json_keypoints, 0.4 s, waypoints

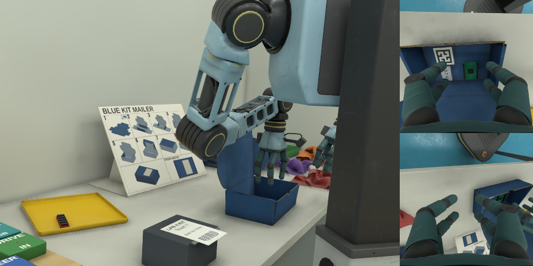R 428 -223 123, -3 44 -90, -66 67 35, 30, tips 19 -23 131, 19 23 131, -19 23 131, -19 -23 131. L 341 3 112, 1 0 -100, -67 74 -1, 68, tips 19 42 131, 19 -42 131, -19 -42 131, -19 42 131. Base. Camera -676 522 392, 95 -28 -15, -27 -96 6
{"right": {"points": [431.8, -275.1, 230.9, 444.8, -239.5, 114.3, 412.0, -206.0, 131.6], "thumb": [18.7, -23.2, 130.9], "index": [18.6, 23.0, 130.7], "middle": [-18.6, 23.0, 130.8], "ring": [-18.6, -22.7, 131.2]}, "left": {"points": [339.7, 3.3, 231.9, 311.5, 35.5, 111.5, 370.2, -29.6, 112.3], "thumb": [19.0, 41.9, 130.8], "index": [18.6, -41.9, 131.1], "middle": [-18.6, -41.9, 131.1], "ring": [-18.6, 42.0, 131.2]}, "base": [0.0, 0.0, 0.000]}

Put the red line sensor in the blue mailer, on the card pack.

{"right": {"points": [431.7, -274.8, 231.0, 444.8, -239.4, 114.4, 411.8, -205.7, 131.8], "thumb": [18.7, -23.4, 131.0], "index": [18.6, 23.3, 130.8], "middle": [-18.6, 23.4, 130.9], "ring": [-18.6, -23.0, 131.3]}, "left": {"points": [239.1, 133.7, 229.8, 214.2, 171.0, 110.2, 262.6, 97.7, 109.4], "thumb": [19.0, 42.1, 130.8], "index": [18.6, -41.7, 131.1], "middle": [-18.6, -41.5, 131.1], "ring": [-18.6, 42.6, 131.2]}, "base": [-0.1, 0.2, 0.000]}
